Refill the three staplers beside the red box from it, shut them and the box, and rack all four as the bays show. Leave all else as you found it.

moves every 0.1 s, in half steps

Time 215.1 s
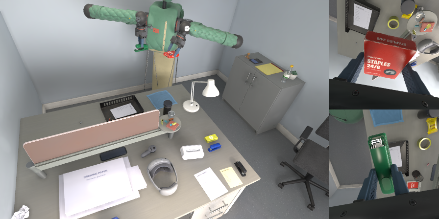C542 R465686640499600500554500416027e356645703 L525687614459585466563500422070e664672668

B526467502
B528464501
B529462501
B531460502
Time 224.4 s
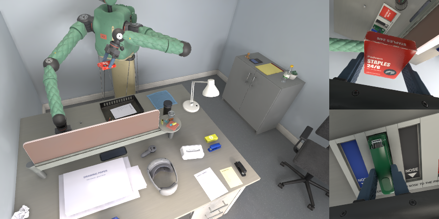C542 R334824504500600499591500540027e290724617 L414687562460585465566500425070e551673621

hold
R501496503500500500515
hold
hold
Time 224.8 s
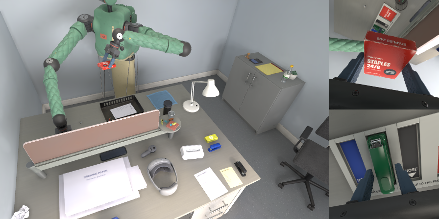C542 R334824504500600500591500540042e291724616 L414687562460585465566500425070e551673621

hold
hold
R498486503e527500491
R498474503e521494492
R497450505e507484492
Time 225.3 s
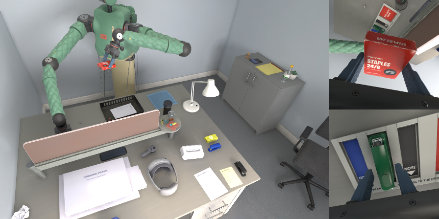C542 R334821504500600499591500540042e289722616 L414687561460585465566500425070e551673621

R499434513e493476496 L498496503
R501418526e473468502
R502408543501502498510e454458510 L498494503
R502402558e445454513 L498488503e494494491
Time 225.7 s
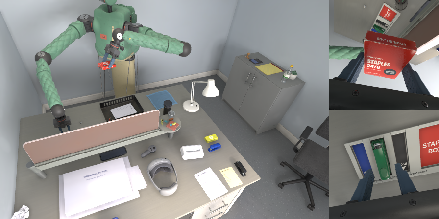C542 R334803511500600499592500540045e277712618 L414687561460585465566500425070e551673621

R503396568e445452518 L495482501500498500500e489496491
R504398570500502500500e449454518 L487498494500490500500e482502480
R504396570e453452520 L480528483501484498500e474510473
R504398570503502499500e458454519 L470566472501478498500e463518461
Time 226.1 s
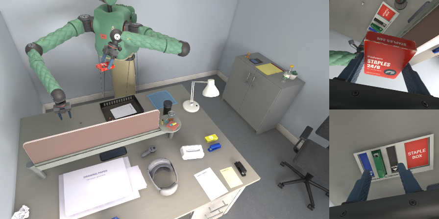C542 R336782525500600499592501539052e262699624 L411690559464585462572500430070e548672618

R503400568503502499500e463456519 L464596467501472498500e457530455
R504402566e467458520 L461608467501470498500e454538453
R505396569501502498500e469458521 L463612468503468499500e449544453
R506394571e469456521 L462612470503468499500e444544450
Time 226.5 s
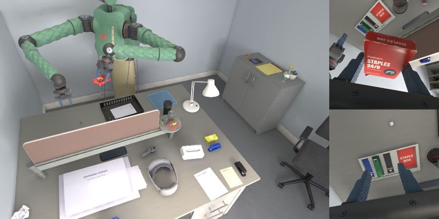C542 R337760539501600499593500537052e251688631 L403715550474586457586501449070e540679609

R503398572503502499500e474458519 L464606471501470498500e441544450
R503396572502502501500e477456519 L463608468501470498500e439548451
R505400569502502501500e480460518 L463608468501470498500e433552452
R505396569e480460521 L463612468501468498500e429554455
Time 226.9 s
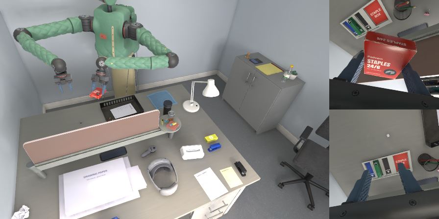C542 R338739554500600499593501536052e243677637 L395739543485587453595500470070e528688600

R504396570501502498500e479460523 L461612467501468498500
R504398570e482460522 L463610468501470498500
R505398569503502499500e486460519 L465606469502470501500
R505396569e489460519 L465608469502470501500
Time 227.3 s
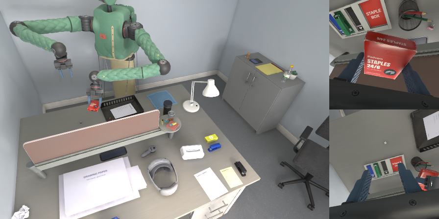C542 R339717569500600499594500535052e237666644 L388764535497588453600500493070e513699593

R505396569502502501500e491458518 L463610468502468501500
R504402566e491460518 L462608470502468501500
R505410561501502498500e494464517 L464608471502470501500
R504432547501502498500 L465608469501470498500
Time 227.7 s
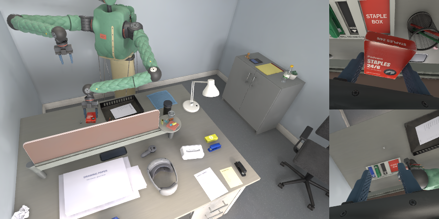C542 R339697582501600499594500533052e234656650 L380789528507589455599500517070e497713588

R503456530 L465610469503470499500
R501480514 L465602469502472501500e410566494
L468598471502474501500e410558497
L475572480500480500500e427546500
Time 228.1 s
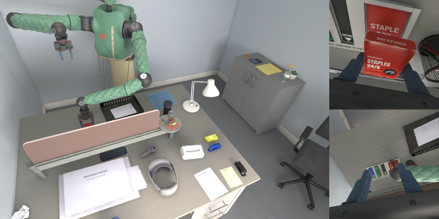C542 R339694584501600500594500533052e233653652 L373810522516590459594499535070e479727586

L486542489499486502500e450534502
L493516496
hold
R505496503
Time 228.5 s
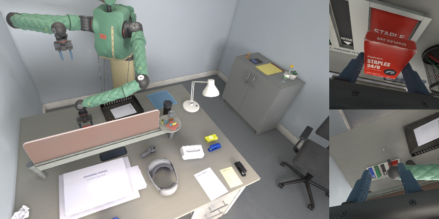C542 R339694585501600500594499533052e233653652 L370816521518590460591500541070e475730587

hold
hold
hold
R503498502 L504496500
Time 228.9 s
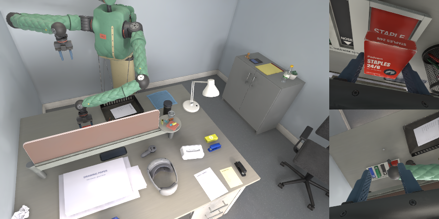C542 R339694584501600500594499533052e233653652 L370816520518590460591500541070e474730587

L504496500
R505496503
hold
hold
hold
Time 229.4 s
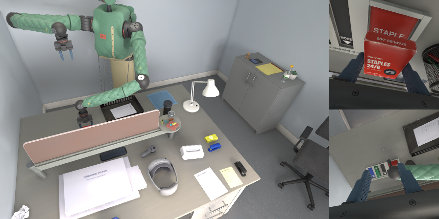C542 R340694584501600500594499533052e234653651 L371816520518590460591500541070e475730587

R502498501 L502508501
L502522504
L501540505
L501548505500502500500
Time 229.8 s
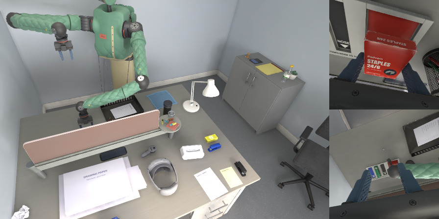C542 R340694584501600500594499533052e234653651 L371821520518590460591500541070e474733588

L501546505e478522505
L502534504
L501520503
L502514504
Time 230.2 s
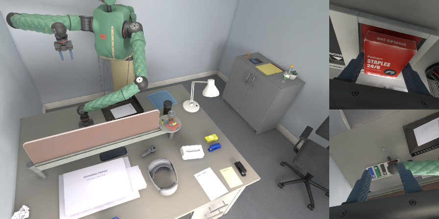C542 R340694584501600500594499533052e234653651 L371829521518590460592500540070e472737589

L502510501
L502506501
hold
hold
L503500502500500500510
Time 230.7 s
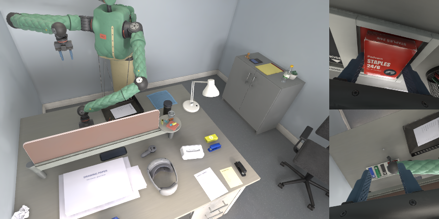C542 R340694584501600500594499533052e234653651 L371831521518590459592500540070e472738589

L503500502500500500506
hold
hold
hold
hold
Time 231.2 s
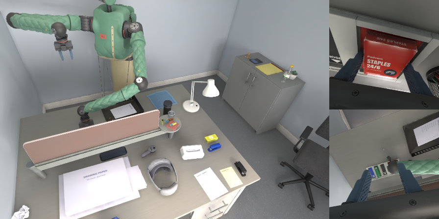C542 R340694584501600500594499533052e234653651 L371831521518590459592500540077e472738589

L502496504
L502490504
L502474501
L502452501
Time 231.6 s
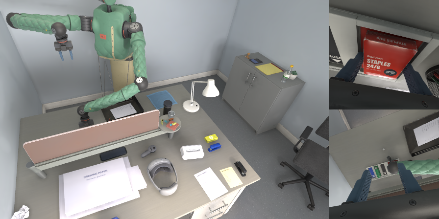C542 R340694584501600500594499533052e234653651 L371829521518590460592500540075e472737589

L504434505502502501500e506472490
L508418514503506502500e516464489
L515406525504510500500e531460491
L523396535509516501500e548452494
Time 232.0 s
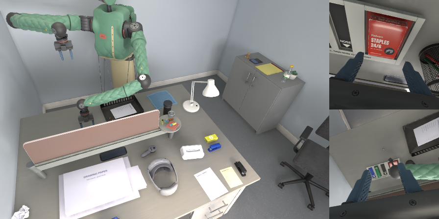C542 R340694584501600500594499533052e234653651 L372816523516590460593500537076e479729587

L527392544511522502500e555452498
L529390548511524502500e556452501
L530394551513522501500e555452503
L532390552513524501500e553448504
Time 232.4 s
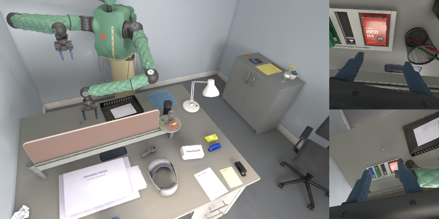C542 R340694584501600500594499533052e234653651 L379790533508594466598499520076e494717587

L532388552512524503500e551450508
L532388552512524503500e546452509
L530392551513524501500e541454509
L530388551513524501500e539452509
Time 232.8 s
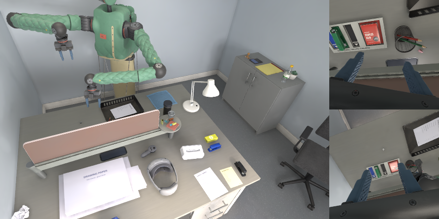C542 R340694584501600500594499533052e234653651 L385769543502596472600499504076e507705590

L529392553513522498500e536458510
L531386554513524498500e533454511
L531388554513524498500e529454510
L532390552512524496500e521454508
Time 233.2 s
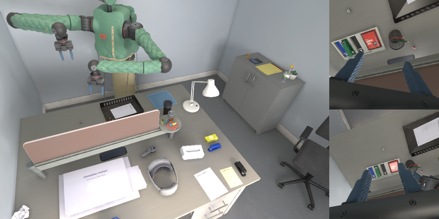C542 R340694584501600500594499533052e234653651 L392743555498598482599499484076e516694594

L532390552512524496500e516454508
L532386552512524496500e518456509
Re505510491 L529388553512524496500e514456508
Re505512491 L531388554514524497500e512456507
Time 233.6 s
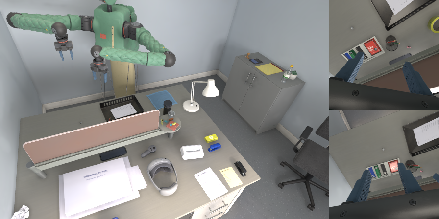C542 R340694584501600500594500533052e234653651 L399719566498599490594498466076e522683597

L530390551514522497500
L529394548512522496500
L524412541509518496500e508458507
L516436531507514497500e505450508
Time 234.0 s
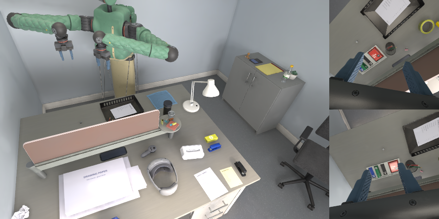C542 R340694584501600500594499533052e234653651 L406698576499600498588499452076e526673600

L507464519504508498500e498464503
L502482508e494484499
hold
hold
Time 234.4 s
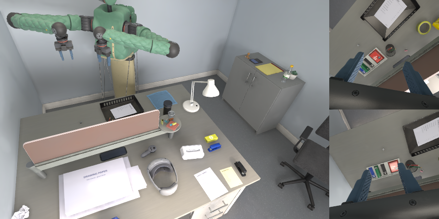C542 R340694584501600500594500533052e234653651 L407694578501600500586499449076e527667601

hold
hold
L499496506
R498496508 L498496508
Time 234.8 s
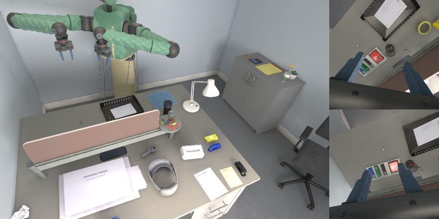C542 R340694584500600500594500533052e234653651 L407694578500600500586499449076e527667601

R496496507 L496496507
R497496505
hold
hold
hold
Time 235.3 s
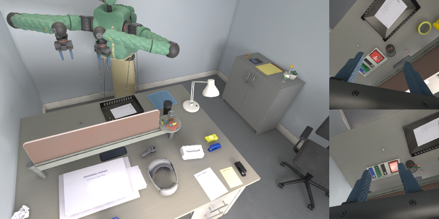C542 R340694585501600500594500533052e233653652 L407694578500600500586499449076e527667601

B498501500
B494504500
B488508499
R503494507 B482513498
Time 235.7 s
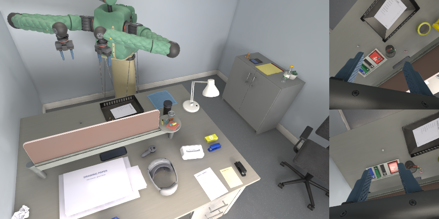C542 R341694586501600500594499533052e235653654 L408694579501600500586499449076e529667603

B477517498
B472520498
B466524498
B461527497
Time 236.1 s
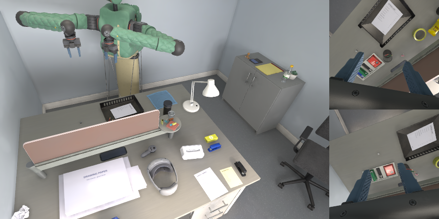C542 R352694597501600500595499532052e246653665 L419694590501600500586499448076e540667612

B457530497
B453533497
B451535497
B447538496
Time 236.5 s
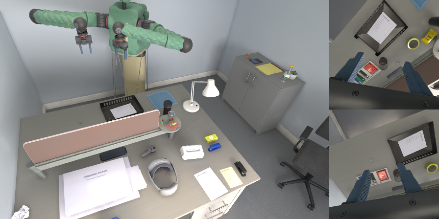C542 R368694614501600500595499531052e263653683 L435694606501600500585499447076e556667627

B445539496
B442541496
B441541496
B442541496
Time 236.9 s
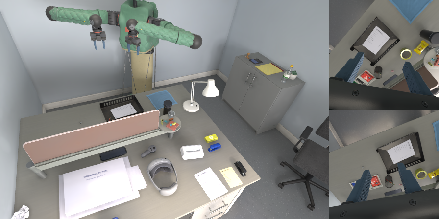C542 R390693635500600500595500530052e285653705 L457693626500600500584499446076e577667645

B440542496
B441542496
B442541496
B444540496
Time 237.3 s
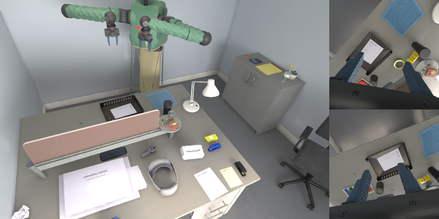C542 R412694655500600500596500529052e308653727 L478694646500600500584499445076e599667663

B446538497
B449536497
B451535496
B456531496
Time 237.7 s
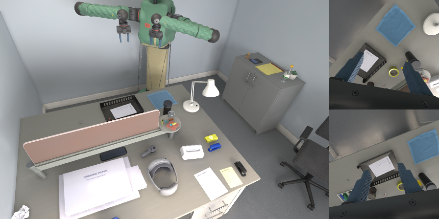C542 R432693674500600500596500528052e329654746 L498694664500600500583500444076e619667679

B459528498
B463526498
B469522498
B475518498
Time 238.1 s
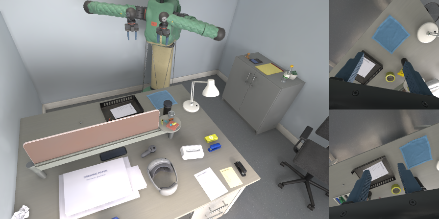C542 R446693687500600500596500527052e343654760 L512693676500600500583500444076e633667691

B480514499
B486510499
B491506499
hold
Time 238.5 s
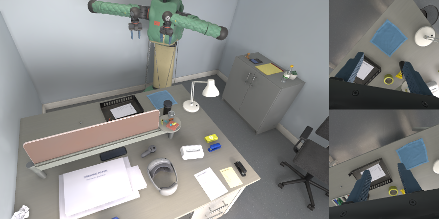C542 R452694692500600500596500527052e349654766 L518694681500600500583500444076e639667695

B499502499
B499504498
B498507496
B497509494
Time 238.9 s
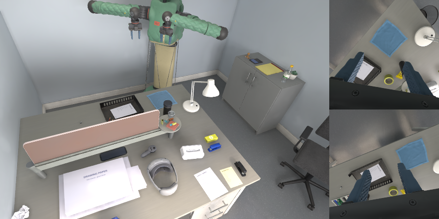C542 R451694692501600500596499527052e351653767 L518694681501600500582499443076e640667695

B495512492
B494515490
B493518489
B492520488
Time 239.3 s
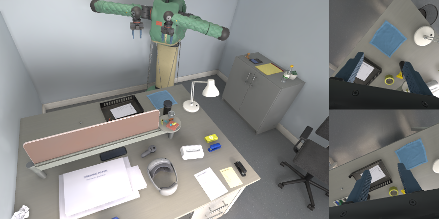C542 R455693695501600500597499524052e355653772 L521693682500600500581499441076e643667692

B491522486
B491525484
B490528483
B488531481
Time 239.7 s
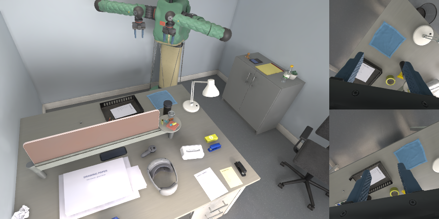C542 R459694699501600500598499519052e364653780 L524694683501600500578499437076e647667688

B487534479
B487535478
B485537477
B485539476
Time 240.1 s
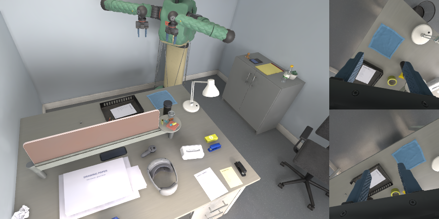C542 R466694704501600500599499512052e376653792 L530694684500600500573499432076e652667680

B484542475
B483544473
B483545472
B482548470
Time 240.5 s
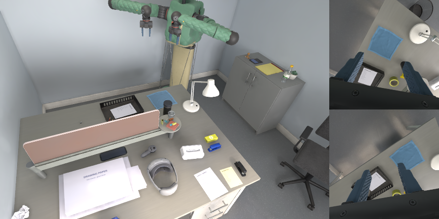C542 R475694710501600500600499504052e392653805 L537694684500600500568499426076e659667671

B482550469
B481552468
B481552468
B480553468
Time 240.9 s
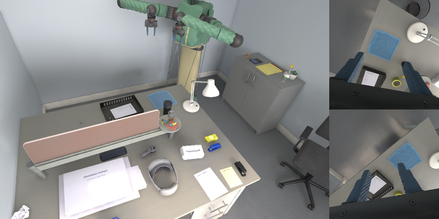C542 R486694716500600500600499495052e413653818 L545694684500600500560499420076e665667659

B480555466
B479558464
B479558465
B478559464
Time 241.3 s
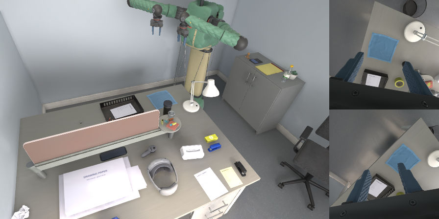C542 R497694720501600500599499486052e437653830 L553694684500600500553499415076e671667646

B478559463
B478560463
B478561463
B477563461
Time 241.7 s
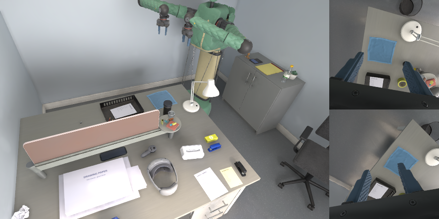C542 R512694725501600500596499473052e464653841 L564694681500600499541499409076e675667631

B477561462
B477562462
B478562462
B477563461
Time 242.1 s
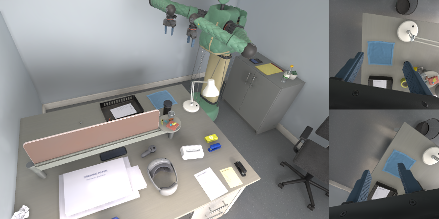C542 R526693727500600500593500464052e492653848 L572694679500600499532499405076e678667615

B477564461
B477563462
B477562462
B478561462
